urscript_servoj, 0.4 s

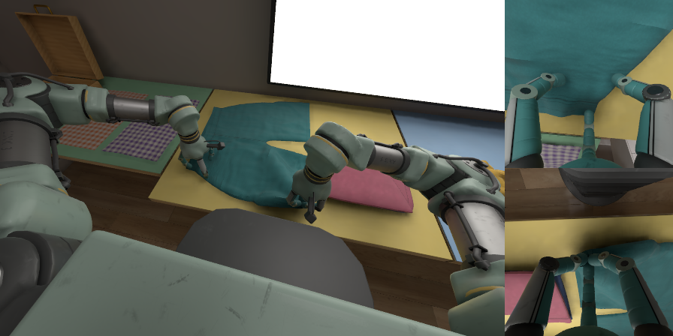R joints 71 24 -76 131 -149 134 174, 338 -70 71, 0 0 -100, 50 87 0, 2, tips 0 -10 144, 7 4 143, -8 4 142. L joints 95 56 -114 116 -122 84 -103, 426 297 16, 0 1 -100, -75 -66 -1, 77, tips 0 47 146, 40 -23 146, -41 -23 146. Torso joints 319. Base. Camera 95 18 543, 57 14 -81, 24 -97 0
servoj([1.2397, 0.4178, -1.3248, 2.2855, -2.6081, 2.3444, 3.0312]) # right
rq_move(251) # right
set_thumb([0.000, -0.010, 0.144]) # right
set_index([0.007, 0.004, 0.143]) # right
set_middle([-0.008, 0.004, 0.142]) # right
servoj([1.6510, 0.9861, -1.9886, 2.0205, -2.1220, 1.4696, -1.8000]) # left
rq_move(117) # left
set_thumb([0.000, 0.047, 0.146]) # left
set_index([0.040, -0.023, 0.146]) # left
set_middle([-0.041, -0.023, 0.146]) # left
set_torso([0.319])
set_base([0.000, 0.000, 0.0000])

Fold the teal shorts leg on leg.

servoj([1.2401, 0.4176, -1.3244, 2.2835, -2.6068, 2.3446, 3.0300]) # right
rq_move(225) # right
set_thumb([0.000, 0.010, 0.130]) # right
set_index([-0.017, -0.010, 0.123]) # right
set_middle([0.017, -0.010, 0.122]) # right
servoj([1.6394, 0.9898, -1.9879, 2.0180, -2.1208, 1.4554, -1.7998]) # left
rq_move(181) # left
set_thumb([0.000, 0.031, 0.144]) # left
set_index([0.021, -0.012, 0.142]) # left
set_middle([-0.022, -0.013, 0.142]) # left
set_base([0.000, 0.000, -0.0001])
